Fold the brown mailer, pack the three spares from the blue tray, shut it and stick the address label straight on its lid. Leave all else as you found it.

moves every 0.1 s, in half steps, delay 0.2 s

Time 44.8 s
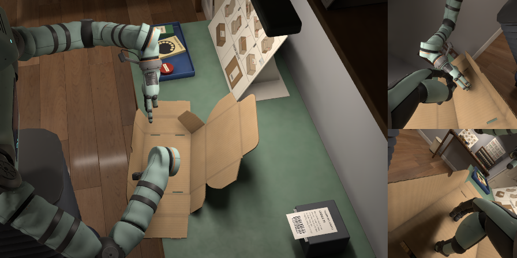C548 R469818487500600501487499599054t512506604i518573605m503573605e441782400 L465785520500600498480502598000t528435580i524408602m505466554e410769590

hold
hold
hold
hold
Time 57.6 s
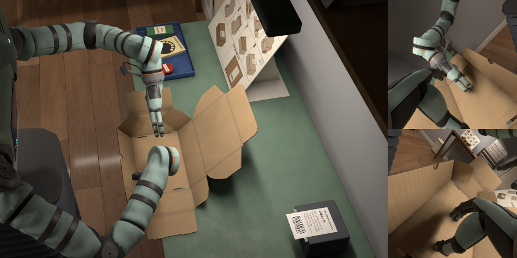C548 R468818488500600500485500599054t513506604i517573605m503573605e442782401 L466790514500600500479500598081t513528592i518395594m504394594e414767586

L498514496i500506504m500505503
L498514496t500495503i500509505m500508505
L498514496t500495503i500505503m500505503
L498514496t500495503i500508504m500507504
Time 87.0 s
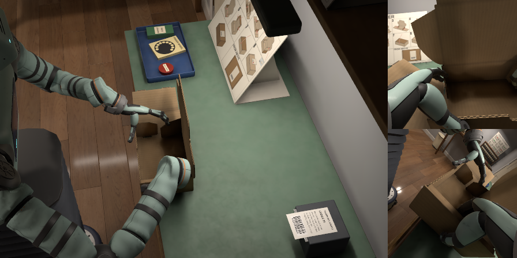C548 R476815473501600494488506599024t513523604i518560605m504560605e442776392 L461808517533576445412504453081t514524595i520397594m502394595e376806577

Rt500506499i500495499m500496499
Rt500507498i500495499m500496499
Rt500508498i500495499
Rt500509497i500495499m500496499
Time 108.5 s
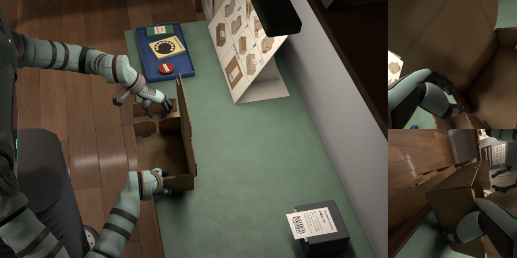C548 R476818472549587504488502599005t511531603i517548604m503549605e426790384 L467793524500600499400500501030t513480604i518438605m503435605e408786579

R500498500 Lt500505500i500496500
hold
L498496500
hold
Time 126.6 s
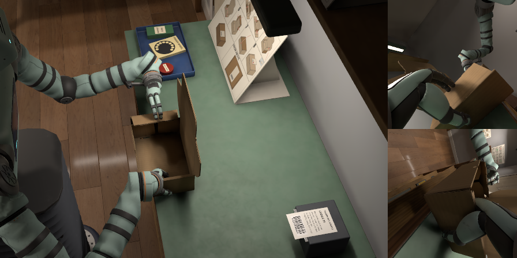C548 R476818472549587505487502599005t511528604i517546603m504547604e426790384 L466805532517567428485574566058t513496605i518425605m503425605e389807565

L501496494t500495500i500503500m500502500
L498498500502500500500t500490500i500507500m500504500
Lt500487500i499508500m500505500
Lt500493500i500504500m500502500
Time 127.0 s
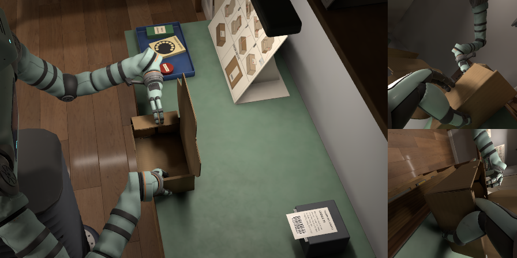C548 R476818472549587505487502599005t511528604i517546603m504547604e426790384 L467805529515576437483565574056t513496605i518427605m503426605e390806566

Lt500494500i500504500m500504500
Lm500504500
Lt500498500i500502500
L501496494510500503500m500502500
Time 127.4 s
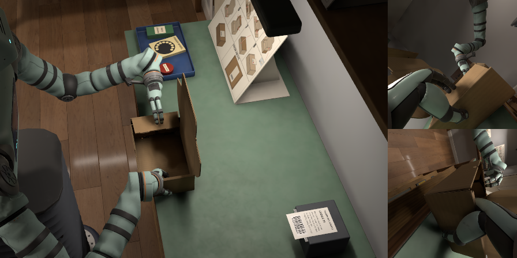C548 R476818472549587505487501599005t511528604i517546603m504547604e426790384 L467805529515577437483564575044t513488605i518433606m503431605e390806566

L503496486523500506500m500502500e516490502
L504498480529500507500m500501500
L502500476531500507500t500498500
L502502476533500507500
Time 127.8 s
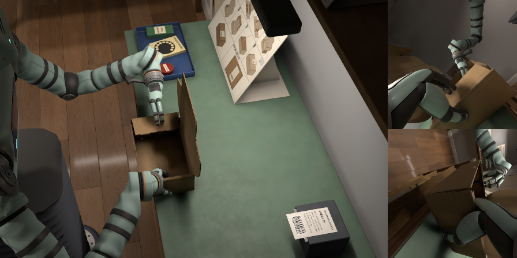C548 R476818472549587505487502599005t511528604i517546603m504547604e426790384 L467804527513583446481555581043t512490605i518434606m503434604e392805567

L504504476533500509500
L504506480523502506500
L501508490512502503500
hold
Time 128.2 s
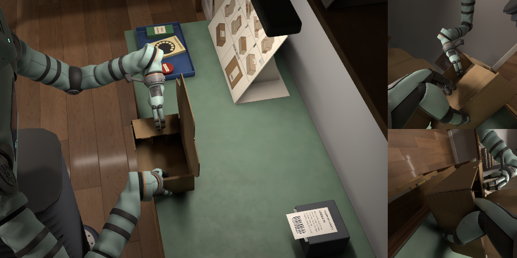C548 R476818472549587505488502599005t511528604i517546603m504547604e426789384 L468804524508594467479534591046t512494605i518434605m503437603e396801569

Rt503513496i500497499m500497499 Lt500494500
hold
L501504494496500500500
L501498492490500499500
L501500492498500502500
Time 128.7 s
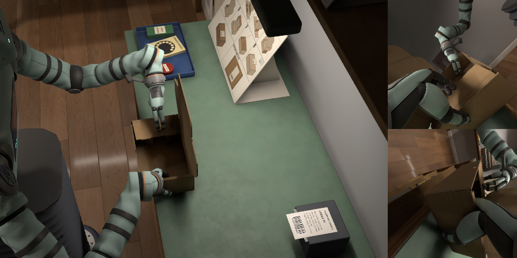C548 R476818472549587505488502599005t511528604i517545603m503546604e426790384 L468804524508594468479533592047t512494605i518434605m503437603e398800570

L499508494514500503500
L498516498522500504500e510494497
L498524500522500504500
L498520502518500504500i500499500m500499501
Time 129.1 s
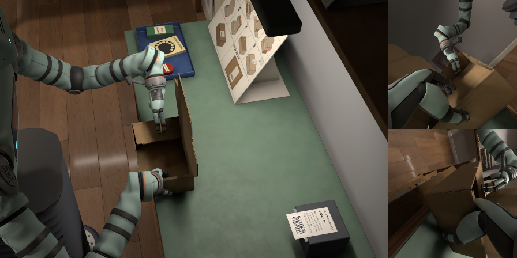C548 R476818472549587505487502599005t511528604i517546603m503546604e426790384 L468806522507596471479529593044t512491605i518434605m503434605e398800569

L498514504514502503500
L500510504512502503500
L500510504512500503500m500501500
L498510504512500503500t500498500i500501500
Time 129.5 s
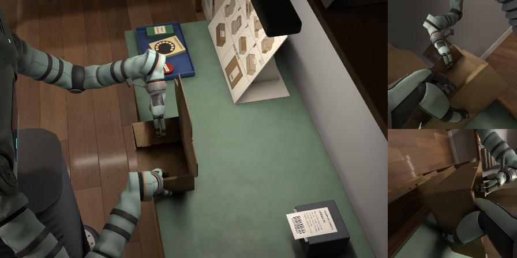C548 R476818472549587505487501599005t511528604i517546603m503546604e426790384 L468810523504599483479517596043t512489605i518433605m503432606e399799569

L498510504512500503500t501492499i500505499m500503499
L497508506514500503500
L497506506514502503500t500493499i500505500m500504500
L497508506512502503500t500496499i500505500m500504500
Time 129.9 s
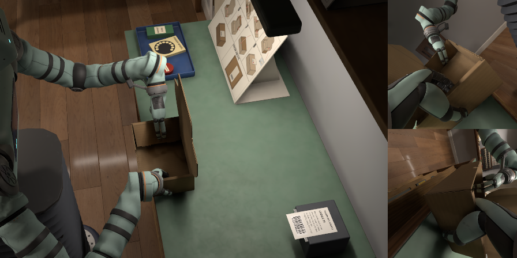C548 R476818472549587505487501599005t511528604i517546603m503546604e426790384 L468812524502600492478508597038t513484605i518435605m503434605e401798570

L497508506512500501500t500497499i500505500
L497506506512500501500t500497500i500505500m500503500
L497504506512500503500t500497500m500503500
L498504504i500504500m500503500
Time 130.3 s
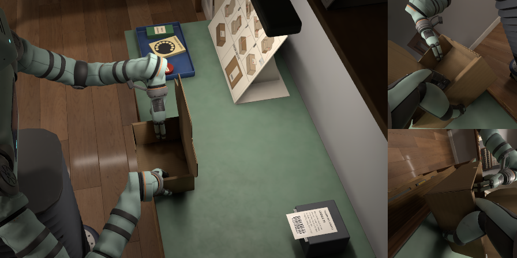C548 R476818472549587505487501599005t511528604i517546603m503546604e426790384 L467814525500600502479498598028t513479603i518439605m503437605e402796571

hold
L497502506502500500500i500504499
hold
hold
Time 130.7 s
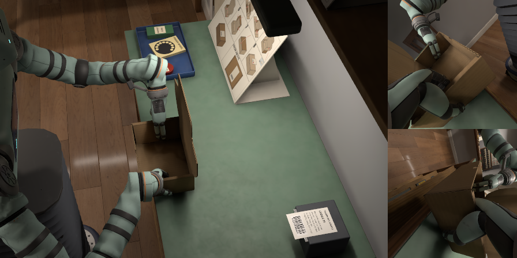C548 R476818472549587505487501599005t511529604i517546603m503547604e426790384 L467814525499600506479494598025t513477604i518439605m503439605e403795571

hold
hold
hold
hold
hold
hold
hold
hold
hold
hold
Rt503512497
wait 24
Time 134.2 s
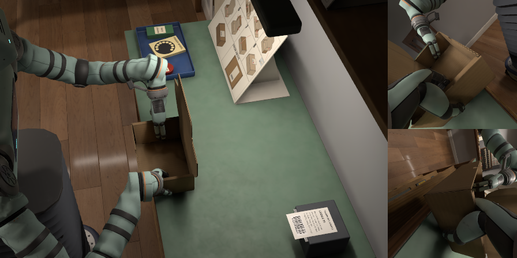C548 R476818472549587505487501599005t511529604i517546604m503547604e426790384 L467814526499600507479493598025t513477604i518439605m503438605e403795571

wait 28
Rt502511497m500496498
hold
hold
L500502504
hold
hold
hold
L497502506492500499500
L497502508486502497500
L497500508484502496500
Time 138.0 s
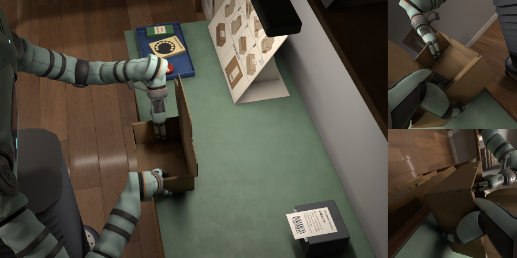C548 R476818472549587505487501599005t511528604i517546604m503547604e426790384 L467814526499600507479493598025t513477604i518439605m503439605e403795571

L497500506484500496500t500498499i500505499e487516491
L497500506484500496500t500497499m500503499
Lt500495499i500508499m500505499
L498498504496500500500t500495499
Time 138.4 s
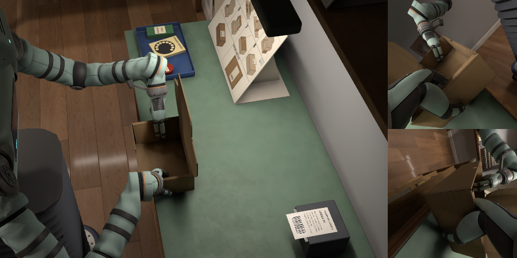C548 R476818472549587505487501599005t511528605i517546603m503547604e426790384 L467814526501600495480505598024t513476603i518439605m503439605e400798571

Lt500494499i499509499m500505499
Lt500493498i499510498m500506499
R498498502 L498498502t500491498i500511498
Lt501490497i500511497m500507498
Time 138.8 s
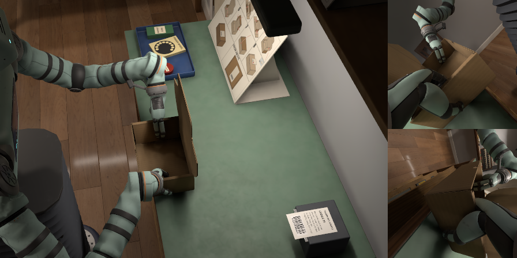C548 R476818472549587505487501599005t511529604i517546604m503547604e426790384 L467814526502600491480509598022t514474603i518440605m503440605e399799570

R500498500 Lt501488496i500512497
L498498500t501486496m501507498
Lt501485495i499512497
Rt503515494i499492496m501493496
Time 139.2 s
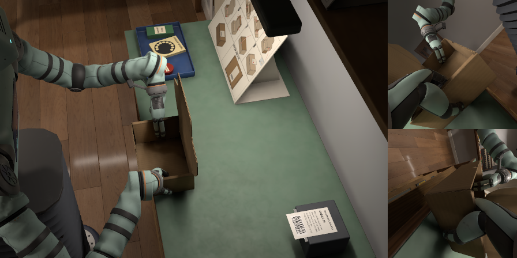C548 R476818472548587505487502599005t511529604i518547604m503547604e426789384 L467814526502600491480510598020t513475603i518442605m503441605e399799570

R498502500t504525489i499486493m501490495 L500500502t502482494i499514496m500507498
R498504500t505527487i499484492m501489494 L500502504498500500500
Rt505527487i500484492m501489494 Lt502481493i500515495m500508497
L500502502t502480492i500516495m500509497
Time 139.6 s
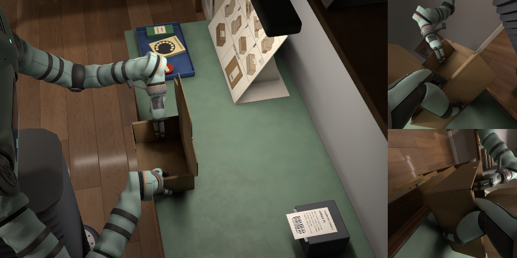C548 R476818472549587505487502599004t511530604i517546603m503547604e426790384 L467814526502600491480510598019t513474603i517443605m504442605e399799570

hold
Lt502479491i499517494
Lt502478491i499518494m500510497
Lt502477491i499519494
Lt502476490i499519493
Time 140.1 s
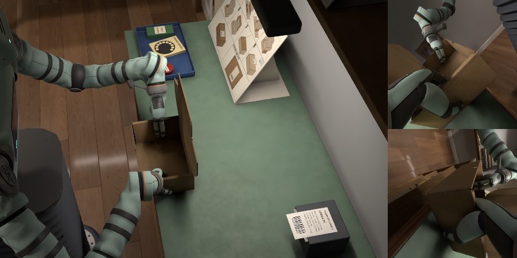C548 R476818472549587505487502599003t510531604i517546603m505547603e426790384 L467814526502599490480511597019t514474603i518443605m503442605e399799570

L500502504494500499500t502475489i499520493m501511496
L498502504490500497500
L498502504488500497500t503474488i499521492
R498504500500500498500 L500502504488500497500
L498502504488500497500
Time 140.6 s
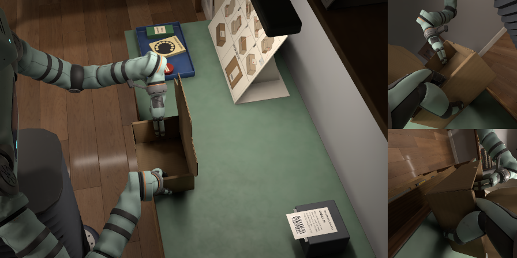C548 R476818472549587505487502599003t510531604i517546603m505547603e426790384 L467814526503599485481516597018t514473603i518443605m504442605e398799570

R498502498500500500500 L498500502490500499500
L500500502494500499500
Rm499488494
L498500500t502476489i498522491m500513495
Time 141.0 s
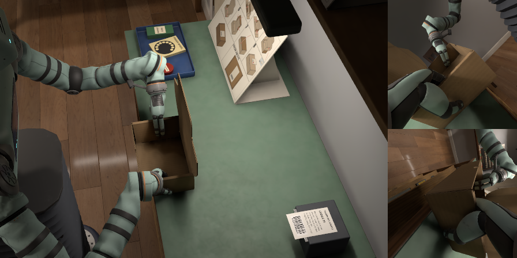C548 R476818472549587505488502599003t510531604i517546603m505547603e426790384 L467815527505597477481523595017t514472603i519442605m504441606e396801570

R498504500
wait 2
L500500498510500503500
Rt507527487i500484492m498487493 L500500496524500504500
L500502496528500505500
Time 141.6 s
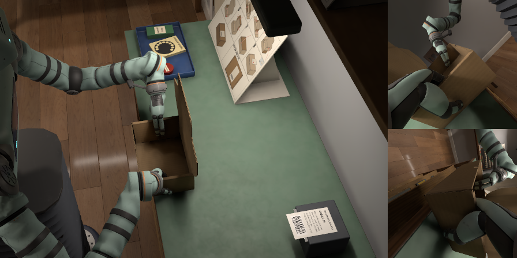C548 R476818472549587505488502599003t510530604i517546603m507547603e426790384 L467815527505597477481523595017t514472602i518442605m504441606e396801570

Rm499488494 L502502498527500507500
Rm503491495 L502504498529500507500e524484498
L500506500528498505500
L500506502518498504500t503473488i499519494m500510497
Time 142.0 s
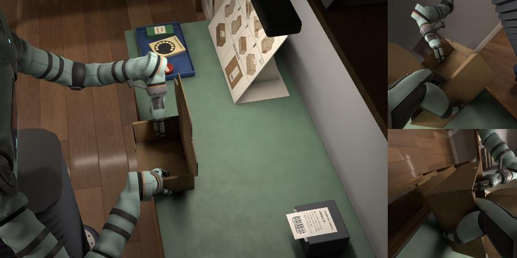C548 R476818472549587505488502599003t510530604i517545603m500547604e426790384 L467814526501600495481505598018t514473603i518443605m504442605e400797571

Rm501489494 L499506506506500503500
L499506508492500499500
L499504510480500496500
L499504510476500496500
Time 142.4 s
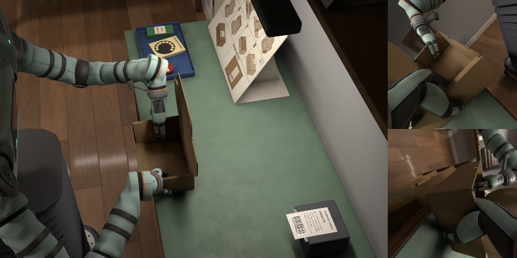C548 R476818472549587505488502599003t510530604i517546603m503547604e426790384 L467814526499600507480493598019t514475604i517444604m504443604e403795571

Rm503490495 L499504510474498495500
L499502508473498493500i500521493
L499502508475500493500
Rt506527487m501489494 L499502506484500496500
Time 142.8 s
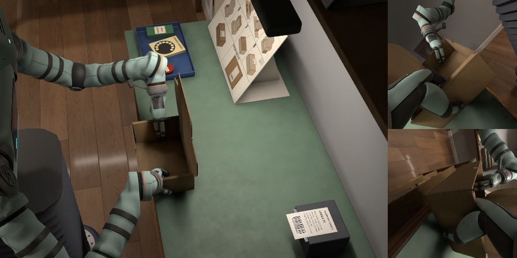C548 R476818472549587505488502599003t510530604i517546603m501547604e426790384 L467814527502599488480512597018t514473603i517443605m504442605e399798571

L500500502t503477489i500522491m500512495
hold
hold
hold
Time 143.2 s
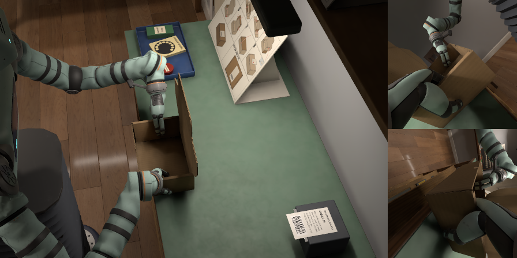C548 R476818472549587505488502599003t510530604i517546603m502547604e426790384 L467815527505597476481524595015t514470602i517443606m504442606e396801570

hold
L498498496513498495500
L499498494527498491500e503502494
L497500494531500487500
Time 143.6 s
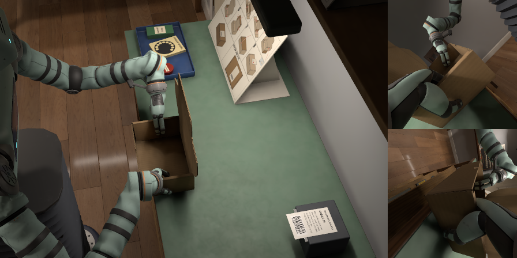C548 R476818472549587505488502599003t510530604i517545603m501547604e426790384 L467815527505597477481524595013t514470602i518445605m504444605e396801570

L497502494531500487500
L499502494531498489500i499518493m500508497
L498504496529498489500
L498504498519500492500t502476488i499516494m500506498
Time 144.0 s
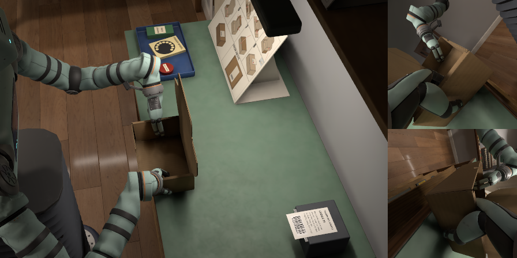C548 R476818472549587505488502599003t510530604i517545603m501547604e426790384 L467815527514599498481504598012t514471603i518446604m504446604e396801570

L498504500506500499500
L500502504489500505500
L501502506475500510500
L501500506471502513500
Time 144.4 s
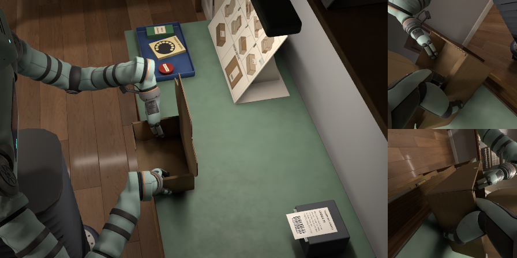C548 R476818472549587505488502599003t510530604i517545603m501547604e426790384 L467815526519598511480492598013t513472603i517447603m503447604e397800570

L501500506469502513500e499504494
L501500506469500511500
L502498504471500511500
L502498502481500506500
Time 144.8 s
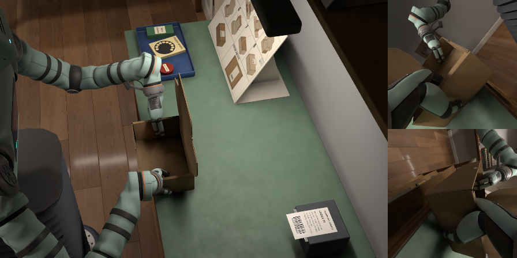C548 R476818472549587505488502599003t510530604i517545603m501547603e426790384 L467815527510599490481512598012t513471602i517447604m503446604e396801570

L500498500494500501500t503478490i500517493m500507497
hold
Rt505527487
hold
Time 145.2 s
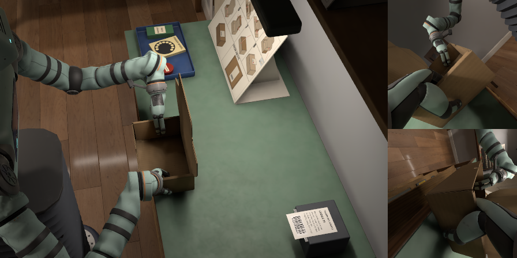C548 R476818472549587504488502599003t510530604i517545603m501546603e426790384 L467815527505597477481524595011t513469602i517446604m503445604e396801570

hold
hold
hold
L498498496513500495500
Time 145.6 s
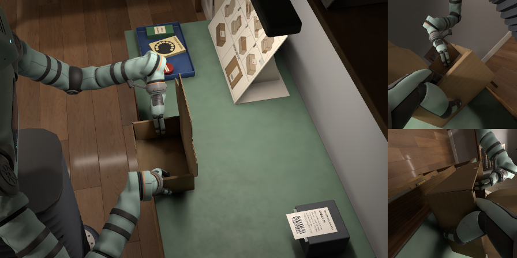C548 R476818472549587505488502599003t510530604i517545603m501546603e426790384 L467815527505597477481524595010t513469602i517447604m503446604e396801570

L497498494527500491500
L497500492531498489500
L497500494531498487500
L497502494531498487500e503500492
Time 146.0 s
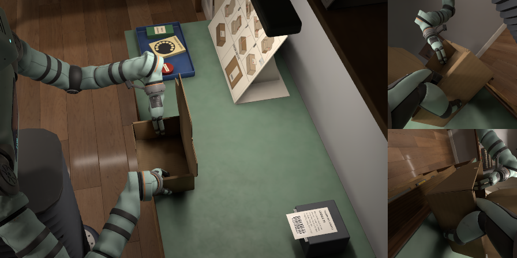C548 R476818472549587505488502599003t510530604i517545603m501546603e426790384 L467815527510599490481512597010t513470602i517447604m503446604e396801570

L499502494529498489500
L498502496519500494500
L498502500506500499500t504476489i500514496m501504499
L500502502489500505500
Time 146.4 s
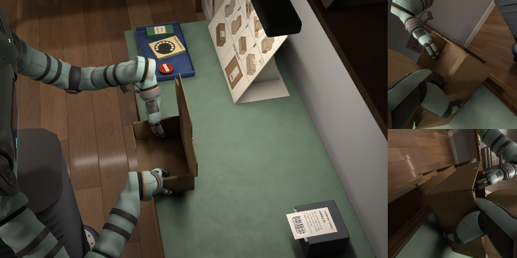C548 R476818472549587505488502599003t510530604i517545603m501546603e426790384 L467815526518598511480493598011t513471603i517449603m503447603e397800570

L500500504475502510500
L499500506469502511500
L501500506469502513500t504473487i500517493m500508498
L502500504469502513500e501504494
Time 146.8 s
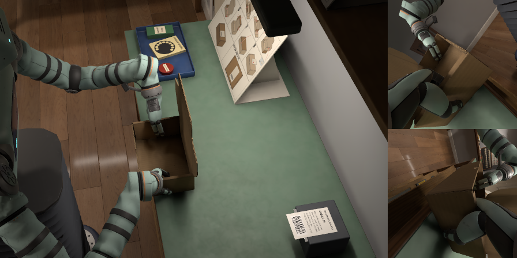C548 R476818472549587505488502599003t510530604i517545603m501546603e426790384 L467815527514599499481503598010t513471603i517448604m504447604e396800570

L500500504471500511500
L500498502481500506500
hold
hold
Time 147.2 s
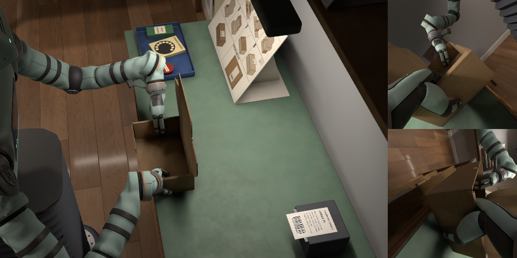C548 R476818472549587505488502599003t510530604i517545603m501546603e426790384 L467815528505597478480523595004t513467602i518451604m503450604e396801570

hold
hold
L497500494507498489500t502483492i499512495m500504498
Rt504528487m503489493 L495504491514496479500t502486495i499510497m500503499
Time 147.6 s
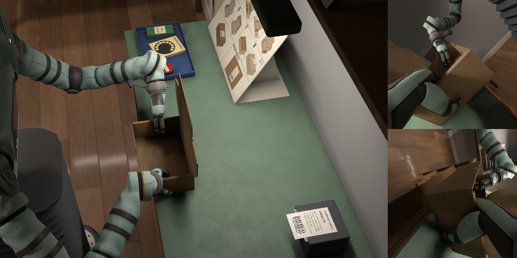C548 R476818472549587505488502599003t510529604i517545603m501546603e426790384 L467815528505597477481524595004t513467602i518451604m503450604e396801570

L495504491515496475500t502489496i500508497m500502499
L495506493515496473500t502490496i500507497m500501499
L495508493517494474500t502491497i500506498e467528471
L495512493517494474500t502492498i500505499
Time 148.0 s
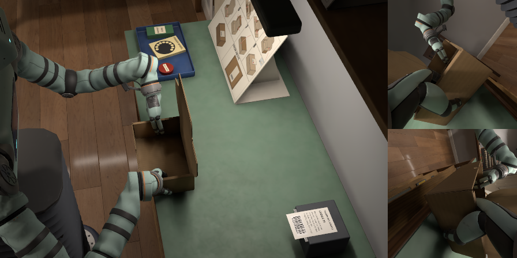C548 R476818472549587504488502599003t510529604i517545603m506546603e426790384 L467815527521597486481518597005t513468602i518451604m503449605e392804569

L495512493512496477500m500501500
L496512496508498481500t503491497i500504499
L498514496506498482500m500500501
L498516496505498486500i499503499
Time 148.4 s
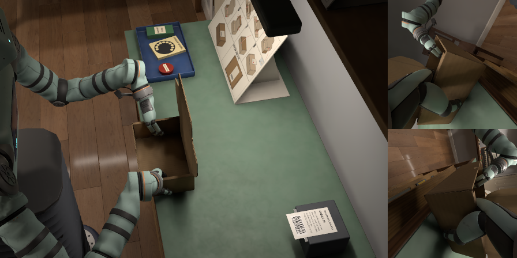C548 R476818472549587505488502599003t510529604i517545603m506546603e426790384 L467817527539592497480511597006t512469603i518452604m503449604e385809564

L498514496503500492500t503492498m500502499
Rt505528487m498489494 Lt502492498i499504499
L498510498
Lt502491497
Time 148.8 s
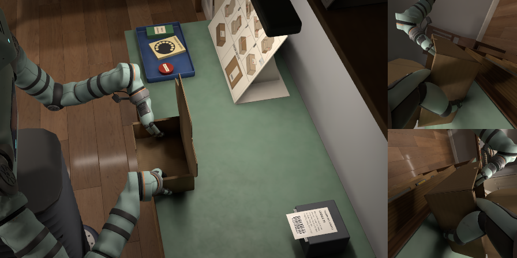C548 R476818472549587505488502599003t510529604i517545603m506546603e426790384 L467818527546589500480510597006t512470603i518452604m503450604e381811561

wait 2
R508496501 L504500500
R518488504t506528487m497488493 L514490503500500498500
R533488509 L531490507500498498500t502489497i500505498m500502500
R541492514500498498500 L539492512e533488493
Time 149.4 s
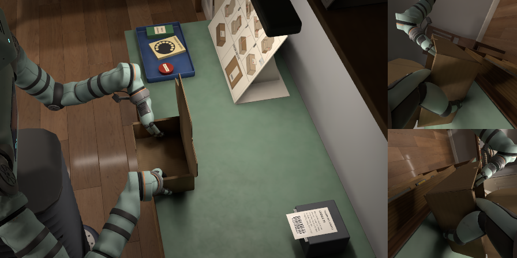C548 R477818472549587504488502599003t511529604i517545603m507546603e426790384 L467818527545589500480510597006t512470603i517452604m503450604e381811561

R525494511 L525492509i500506498
hold
R496496500 L496496500500498500500
hold
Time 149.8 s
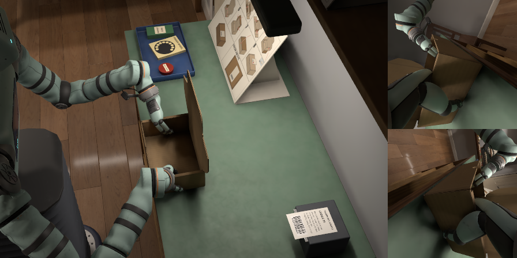C548 R484817474549587505487502599003t511529604i517545603m506546603e430788388 L474817529545589501479510597005t512469604i518452604m503450605e387809561

hold
L500498500 B501501500
B505509500
B512521500
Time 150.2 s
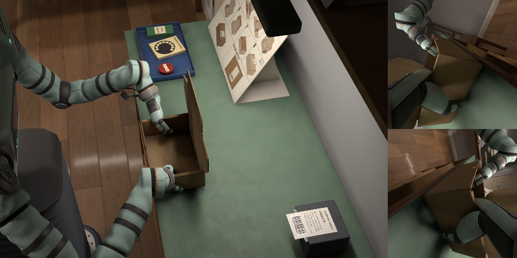C548 R484816474549587505487502599003t511529604i517545603m506546603e430788388 L474816529545589501478510597005t512469604i518452604m503450605e387809561

B518531500
B520534500
Rt507529486 B516528500
B508514500
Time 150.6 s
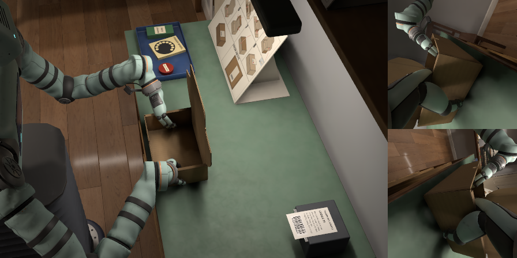C548 R487816482550587505487501599003t511529604i517545603m506546603e434788397 L477816537545589502478509597005t512469604i518452604m503450605e390809570

hold
hold
hold
hold
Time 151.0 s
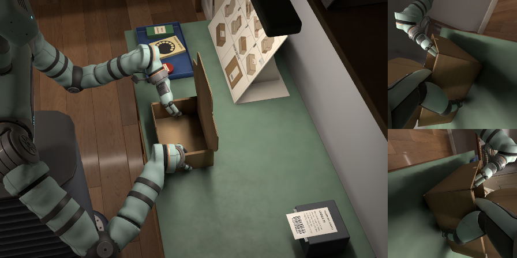C548 R490817492549587504487502599003t511529604i517545603m506546603e436788404 L480817547545589501478510597005t512469604i518452604m503450605e393809578

hold
hold
hold
R496496498502500500500
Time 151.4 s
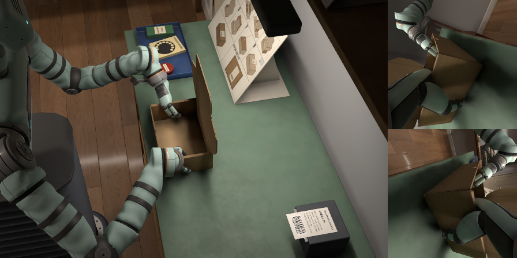C548 R490817491549587505487502599003t511529604i517545603m506546603e436788405 L480816546545589501478510597005t512469604i518452604m503450605e393809578

hold
R498498500500500500500
R498502502 L500504502
R498508502t505525489i500487493 L498510500t501491497i499505498
